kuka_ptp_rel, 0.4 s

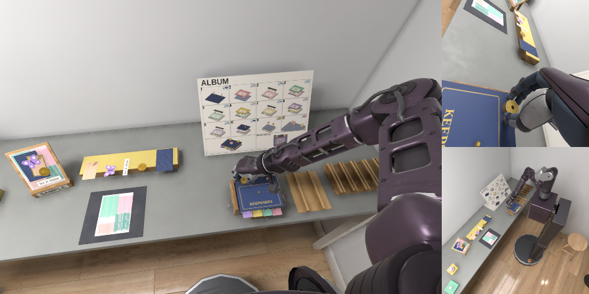R joints 83 47 -141 98 -26 -6 105, 426 -176 932, 0 1 -100, 60 80 0, 17, tips 12 24 104, 20 53 105, 6 56 105, -9 34 50, -18 33 45. Torso joints 864. Base. Camera 121 -22 1576, 57 -14 -81, -24 -97 0

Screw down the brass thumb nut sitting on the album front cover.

PTP_REL {A1 -14.32, A2 1.82, A3 19.16, A4 11.11, A5 30.04, A6 -43.81, A7 1.21}
GRIP(2.3)
SET_thumb({thumb_x 1.1, thumb_y 1.5, thumb_z -0.6})
SET_ring({ring_x 0.3, ring_y 0.8, ring_z -2.7})
SET_little({little_x -0.4, little_y 1.3, little_z -1.9})
SET_torso({t1 -1.0})
